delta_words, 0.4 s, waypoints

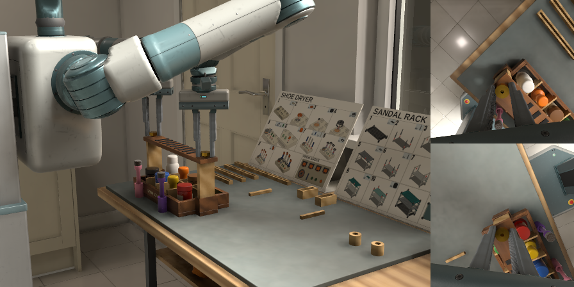R -31 355 1504, 0 100 0, -100 0 7, 26. L -200 354 1786, 0 100 0, 100 0 -7, 26. Base. Camera 541, 0 22 98, 100 1 0

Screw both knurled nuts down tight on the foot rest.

R down 1 cw 59 close 10 L right 1 near 1 cw 59 close 10 B500500500
